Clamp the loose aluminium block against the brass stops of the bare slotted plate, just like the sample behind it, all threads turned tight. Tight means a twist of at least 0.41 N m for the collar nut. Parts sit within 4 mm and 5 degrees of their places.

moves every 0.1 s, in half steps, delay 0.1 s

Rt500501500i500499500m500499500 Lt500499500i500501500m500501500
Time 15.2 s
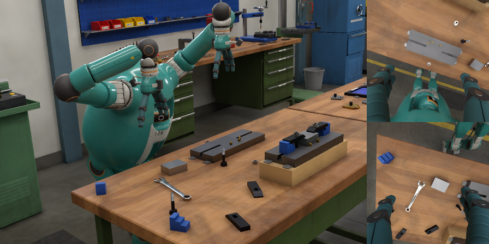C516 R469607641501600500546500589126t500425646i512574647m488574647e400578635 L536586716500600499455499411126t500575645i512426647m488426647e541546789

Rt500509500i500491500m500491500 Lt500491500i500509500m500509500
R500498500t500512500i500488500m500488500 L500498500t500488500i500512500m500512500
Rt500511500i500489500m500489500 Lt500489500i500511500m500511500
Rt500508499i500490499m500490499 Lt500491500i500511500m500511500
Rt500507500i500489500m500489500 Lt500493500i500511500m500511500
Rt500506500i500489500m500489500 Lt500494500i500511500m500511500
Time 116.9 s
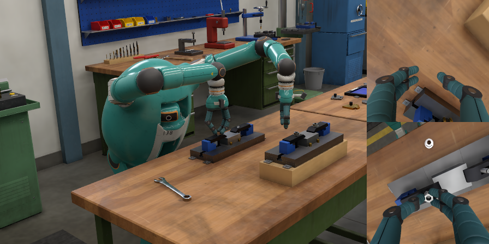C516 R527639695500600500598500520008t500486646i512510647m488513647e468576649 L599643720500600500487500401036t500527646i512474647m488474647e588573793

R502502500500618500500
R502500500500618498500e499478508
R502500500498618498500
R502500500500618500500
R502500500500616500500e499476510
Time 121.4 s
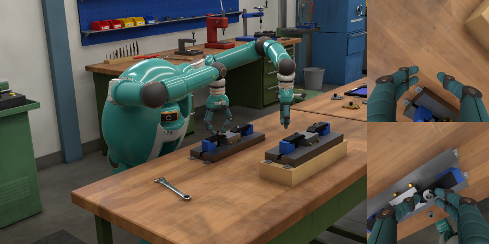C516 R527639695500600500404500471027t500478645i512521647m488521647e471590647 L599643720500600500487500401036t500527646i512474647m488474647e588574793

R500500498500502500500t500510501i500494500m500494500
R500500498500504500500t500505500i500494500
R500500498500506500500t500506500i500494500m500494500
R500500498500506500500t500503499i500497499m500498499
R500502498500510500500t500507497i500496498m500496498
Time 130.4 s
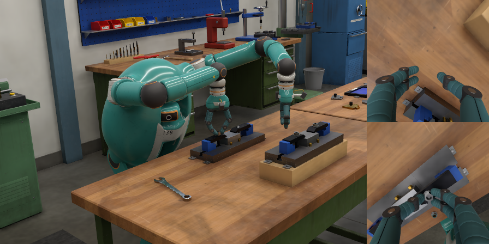C516 R528639694500600500400500503009t500487645i512513646m488514646e470589647 L599643720500600500487500401036t500527646i512474647m488474647e588573793

R500500500498606500500t500507497i500496498m500497498
R500500500500610498500t500506498m500495499e498486502
R500500500500610498500
R498500500500612500500
R500500500500614500500e498486502
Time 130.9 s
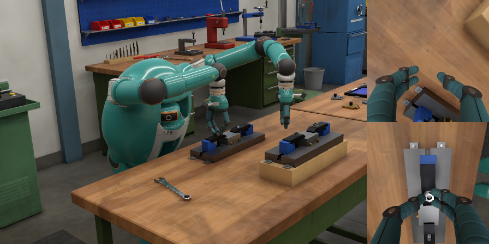C516 R527639694500600500441500581009t500487645i512513646m488513646e470586647 L599643720500600500487500401036t500527646i512474647m488474647e588573793

R500500502498612500500t500507497i500495499m500495498
R498500502498610500500t500509497m500494498e496480502
R498500502500612498500t500508497m500495498
R500500502500612498500t500509496m500495498
R500500502500610500500t500510496i500494498m500494498e498484502
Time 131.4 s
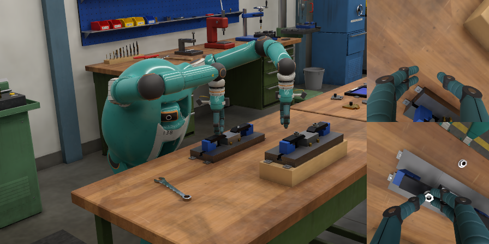C516 R527639694500600500539500592009t500487645i512513646m488513646e469582647 L599643720500600500487500401036t500527646i512474647m488474647e588573793

R500500502500612500500
R500500502498612500500
R500500504498612500500m500493497e500482506
R500500502500612500500
R500500502500610498500
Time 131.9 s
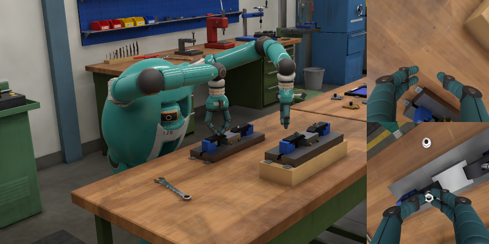C516 R527639695500600500599500514009t500487645i512513646m488513646e468578648 L599644720500600500487500401036t500527646i512474647m488474647e588574793

R500500502500612498500e499476508
R502500502500612500500
R502500502500614500500
R502500502500612500500
R502500500500610500500e499480508
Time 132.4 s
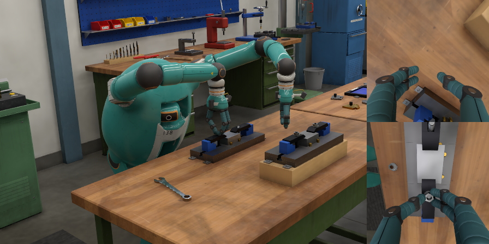C516 R527639695500600500555500417009t500487645i512513646m488514646e468573650 L599643720500600500487500401036t500527646i512474647m488474647e588573793

R502500500498612500500
R502500500498612500500
R500500500500612498500e497478508
R500500500500604498500
R500500500500568500500
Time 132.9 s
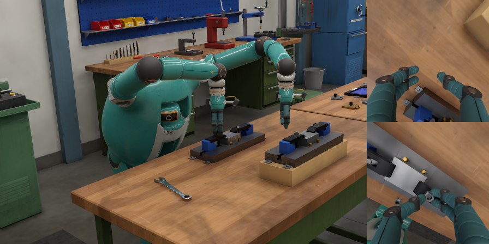C516 R527639695500600500462500407009t500488645i512513646m488514646e468567652 L599643720500600500487500401036t500527646i512474647m488474647e588573793

hold
hold
hold
R498500500t500504498i500497498m500496498
R498498498500498500500t500499500i500499500m500501500
R498498498500492500500t500498500i500501500m500502500
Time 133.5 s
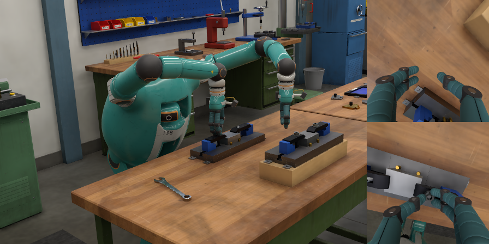C516 R527639695500600500459500409009t500487645i512514646m488514646e468567653 L599643720500600500487500401036t500527646i512474647m488474647e588574793

R500498498500480500500t500497500i500503500m500503500
R500500498502444500500t500497500i500504500m500504500
R500500500502410500500t500493500i500507500m500506500e499516492
R500500500500392500500i500505500m500504500
R500500500500386500500
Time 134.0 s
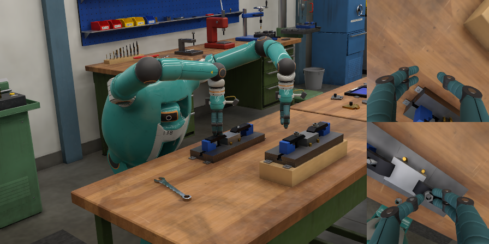C516 R527639695500600500506500400020t500481645i512519646m488519646e467570651 L599643720500600500487500401036t500527646i512474647m488474647e588573793

R498502500500388502500e501520492
R498502498500388502500t500499500m500501500
R500500500500388500500e502518494
R500500500502386500500
R500500500500388502500e500514494
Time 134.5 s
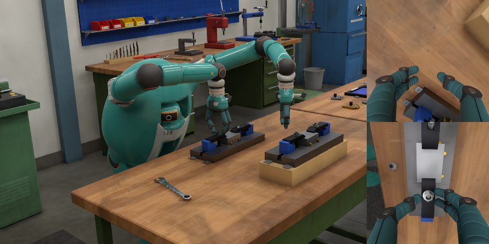C516 R527639695500600500589500454025t500478645i512521646m488521646e468576649 L599643720500600500487500401036t500527646i512474647m488474647e588574793

R500500498500386502500
R500500500500386500500
R500500500502388500500e502516496
R502500500500388500500
R502500498500390502500
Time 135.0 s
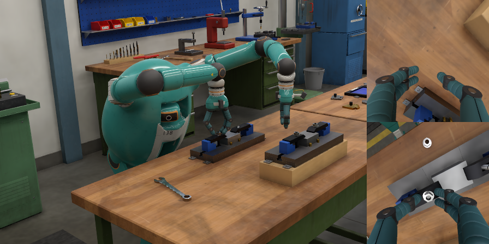C516 R527639694500600500585500553026t500478645i512521646m488521646e468580648 L599643720500600500487500401036t500527646i512474647m488474647e588573793

R500502500500388502500e504516498
R500500500502388500500
R500500500500388500500
R500500500500388500500e502512498
R500500500500386502500
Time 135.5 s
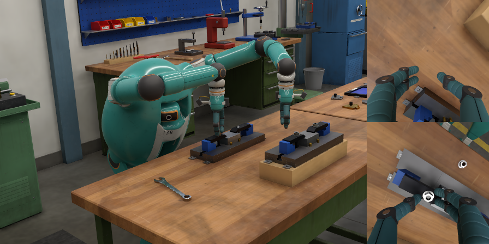C516 R527639694500600500498500600026t500478645i512521646m488521646e469584647 L599643720500600500487500401036t500527646i512474647m488474647e588573793

R500500500500386502500
R502500502502388500500
R502500500502388500500e502508500
R500502500500390500500
R500500502500388500500
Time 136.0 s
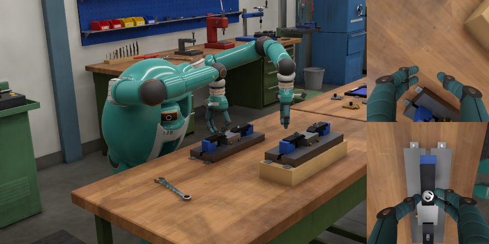C516 R527639694500600500408500540026t500478645i512521646m488521646e470587647 L599643720500600500487500401036t500527646i512474647m488474647e588573793

R500502502500386500500
R500500500500394500500
R500500500500434500500
hold
R500500500500496500500
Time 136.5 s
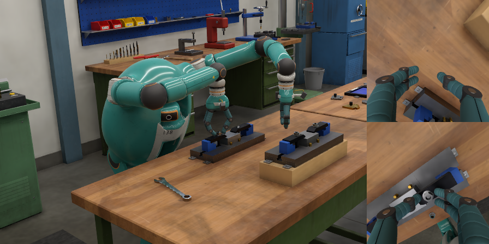C516 R527639694500600500404500471026t500478645i512521646m488521646e471591647 L599643720500600500487500401036t500527646i512474647m488474647e588573793

hold
hold
R500500500500504500500t500504500i500496500m500497500
Rm500491500
R500500500500506500500t500504500i500496500
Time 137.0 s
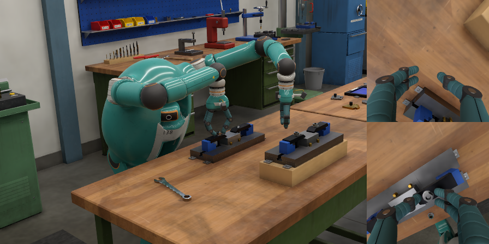C516 R527639694500600500404500472023t500480645i512519646m488520646e471591647 L599643720500600500487500401036t500527646i512474647m488474647e588573793

R502500500500506500500t500504500i500495500m500496500e502494502
R502500500500508500500t500504500m500497500e502494502
R500500500500518500500t500504500i500495500m500498500e498492500
R500498500500554500500t500502500i500499500
R500500500500590500500t500505498i500496499m500495499
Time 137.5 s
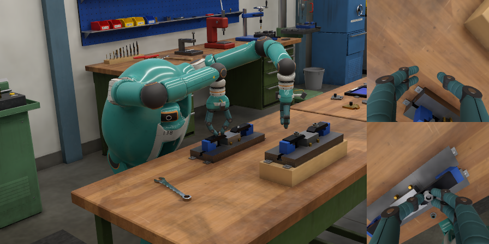C516 R527639694500600500400500493011t500485646i512513647m488513647e470589647 L599643720500600500487500401036t500527646i512474647m488474647e588573793

R500500500500608500500t500509496i500494497m500493497
R500500498498610500500t500510496i500493497m500493497e496484500
R500500498498612500500t500508497
R498500500500612498500t500506498i500494498m500495498
R498500500500614498500e494484500
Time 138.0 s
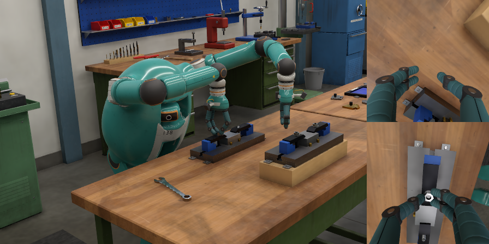C516 R527639694500600500432500573009t500486645i512513646m488512646e470587647 L599643720500600500487500401036t500527646i512474647m488474647e588573793

R500500500500614500500
R500498500498614500500
R498498500498612500500e496480502
R498500500500612500500
R498500500500612498500
